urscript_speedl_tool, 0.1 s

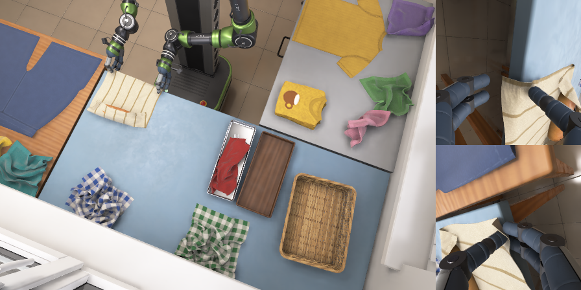R -502 1255 678, -34 81 -47, 47 58 66, 0, tips 0 -10 144, 12 2 146, -12 4 147. L -264 1275 590, -24 73 -64, -26 -69 -68, 48, tips 0 34 145, 12 -31 147, -12 -32 147. Base. Camera 1268, 1 97 23, 100 -1 0

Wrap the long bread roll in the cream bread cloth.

speedl(in_tool([0.000, 0.000, 0.000, 0.00, 0.00, 0.00]), a=5) # right
rq_move(255) # right
set_thumb([0.000, 0.000, 0.000]) # right
set_index([0.000, 0.000, 0.000]) # right
set_middle([0.000, 0.000, 0.000]) # right
speedl(in_tool([0.003, 0.015, 0.017, 0.00, 0.00, 0.00]), a=5) # left
rq_move(149) # left
set_thumb([0.000, 0.000, 0.000]) # left
set_index([0.000, 0.000, 0.000]) # left
set_middle([0.000, 0.000, 0.000]) # left
set_base([0.000, 0.000, 0.00])
